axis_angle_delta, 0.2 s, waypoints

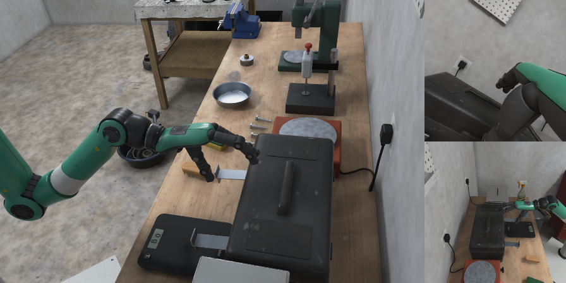R 563 -339 229, 44 -44 -78, 55 -56 63, 119, tips 21 -13 152, 30 129 154, 6 130 155. Camera 263 -901 832, 33 70 -64, 86 -50 -10

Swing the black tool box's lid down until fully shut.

position: -1.1 1.0 3.0; rotation: 0.70 0.71 0.00 1.1; thumb: 0.0 -0.1 0.0; index: 0.0 0.0 0.0; middle: 0.0 0.0 0.0
